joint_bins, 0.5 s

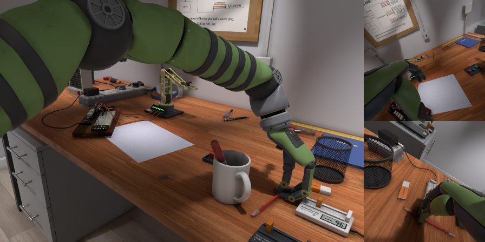R joints -21 66 -50 57 -5 67 94, 782 -337 765, 2 14 -99, -10 -98 -14, 1, tips 15 33 146, 23 49 143, 6 50 143. L joints 25 22 48 93 -51 46 41, 673 178 1022, 0 -17 -98, -100 0 0, 104, tips 15 19 143, 23 -100 144, 6 -100 144. Torso joints 309. Camera 240 -502 1110, 71 62 -33, 67 -75 2

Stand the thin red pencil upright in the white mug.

123 127 122 131 126 124 138 0 128 128 128 128 128 128 128 128 128 128 128 128 128 128 128 128 225 128 128 128 128 128 128 128 128 128 128
